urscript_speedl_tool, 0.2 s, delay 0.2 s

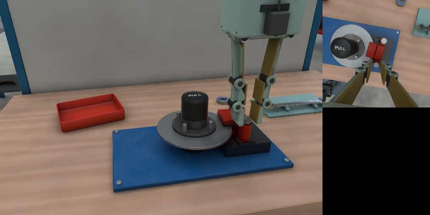R 176 261 500, 0 100 0, 98 0 20, 28. Camera 372, -1 44 90, 100 3 0

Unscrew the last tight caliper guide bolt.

speedl(in_tool([0.000, 0.000, 0.000, 0.00, 0.00, 0.00]), a=5)
rq_move(252)
